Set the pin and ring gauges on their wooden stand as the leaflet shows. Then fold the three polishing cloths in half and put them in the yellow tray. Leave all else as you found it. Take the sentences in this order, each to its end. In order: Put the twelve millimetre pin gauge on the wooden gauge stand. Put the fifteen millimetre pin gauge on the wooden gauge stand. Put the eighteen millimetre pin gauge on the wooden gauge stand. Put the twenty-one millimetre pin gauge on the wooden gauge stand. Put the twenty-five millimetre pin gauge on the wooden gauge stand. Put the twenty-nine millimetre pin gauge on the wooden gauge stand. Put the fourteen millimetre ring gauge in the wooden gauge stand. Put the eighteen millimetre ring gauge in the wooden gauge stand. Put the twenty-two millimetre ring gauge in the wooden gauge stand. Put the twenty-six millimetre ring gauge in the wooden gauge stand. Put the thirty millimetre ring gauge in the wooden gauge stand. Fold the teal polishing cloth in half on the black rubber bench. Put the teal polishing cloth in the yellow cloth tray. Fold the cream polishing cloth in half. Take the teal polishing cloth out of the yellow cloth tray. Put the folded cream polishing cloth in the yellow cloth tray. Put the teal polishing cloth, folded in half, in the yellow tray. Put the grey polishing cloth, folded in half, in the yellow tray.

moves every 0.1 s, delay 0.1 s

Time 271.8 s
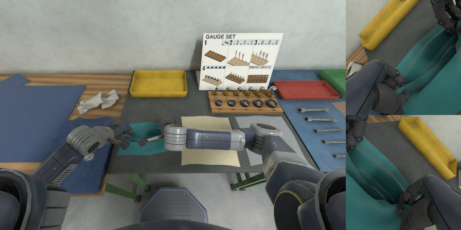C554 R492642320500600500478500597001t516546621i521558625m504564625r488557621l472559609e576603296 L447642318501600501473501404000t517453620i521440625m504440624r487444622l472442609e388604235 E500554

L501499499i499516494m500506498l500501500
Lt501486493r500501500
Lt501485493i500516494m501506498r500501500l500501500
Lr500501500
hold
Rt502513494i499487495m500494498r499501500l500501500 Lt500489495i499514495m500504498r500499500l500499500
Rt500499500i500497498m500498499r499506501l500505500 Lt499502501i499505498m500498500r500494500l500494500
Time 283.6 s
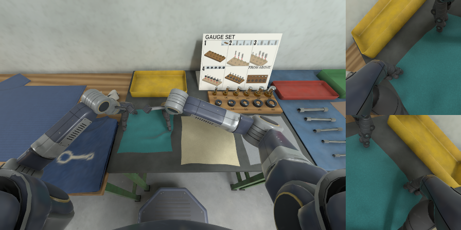C554 R493640343499599484477516596096t515487623i521605625m504606625r487607622l472604602e574599302 L447640344499599484474484405096t515512623i521396625m504398625r487393622l472396602e390601270 E500554

R501505511 L499506511m497478495
R501505509 L499506508
L499506505
Rm500512498 Lm499487497
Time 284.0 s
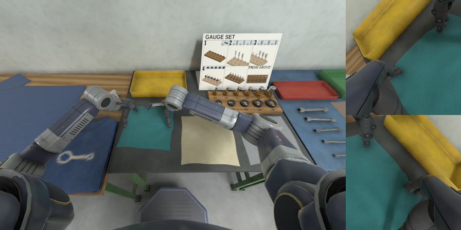C554 R493640347499599484477515596096t515487623i521605625m504605625r487607622l472604602e573598303 L447640348499599484474485405096t515512623i521396625m503389624r487393622l472396602e391600272 E500554

Lm499489498
Lm499491498
R501504502m499513499 L500505502m499493498
R501501502 L500503502m499494499
R501499502 L500500501m499495499
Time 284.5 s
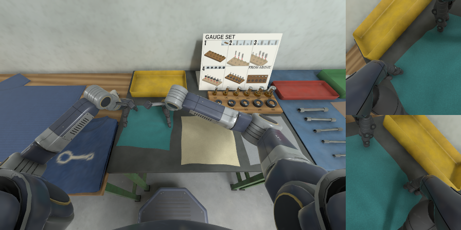C554 R493640347499599484478515596096t515487623i521605625m504607625r487607622l472604602e573598303 L447640348499599484474485405096t515512623i521396625m503387624r487393622l472396602e391600272 E500554

R501496501m499509498 L500497500m499496499
R501493498t500506502i500494501m500492500r500494500l500496502 L500494498499500500500t500495502i500506501m500510501r500506500l500504502
R500493493502501500500t500512501i500488501m501479501r500488500l500491504 L501493495501501500500t500489502i500512501m501521502r500512500l501509505
R500496490504502500500i500489500m501480501r500488500 L500495492503502500500t500488501m501519501
